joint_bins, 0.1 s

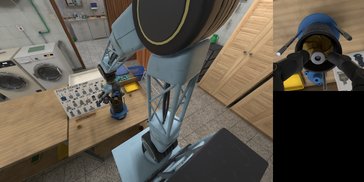R joints -3 3 7 130 -1 47 -59, 489 72 1053, 0 -1 -100, 35 94 -1, 34, tips 0 -30 175, 30 125 157, 0 28 178, -30 125 157. Torso joints 481. Base. Camera 8 162 1632, 58 -35 -73, -51 -86 0

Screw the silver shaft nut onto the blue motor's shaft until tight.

130 129 129 127 129 129 95 57 128 128 128 128 128 128 128 128 128 128 128 128 128 128 128 128
